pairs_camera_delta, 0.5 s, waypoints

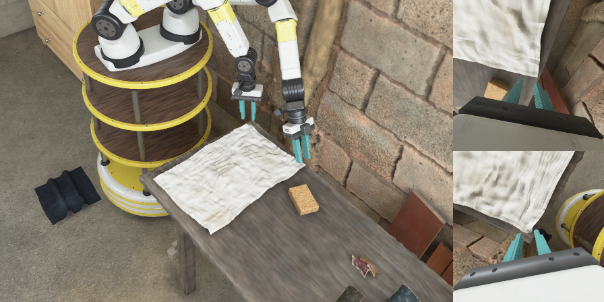R 86 -138 1955, 6 71 70, -97 -11 20, 30. L 279 23 1814, 19 90 39, 79 -38 49, 30. Camera 1379, 3 -69 -73

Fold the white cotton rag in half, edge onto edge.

R: position x=+5 y=+5 z=-4 rotation rx=-3.9 ry=-25.1 rz=-20.1 | L: position x=-6 y=+2 z=-2 rotation rx=+0.0 ry=+0.9 rz=-0.8
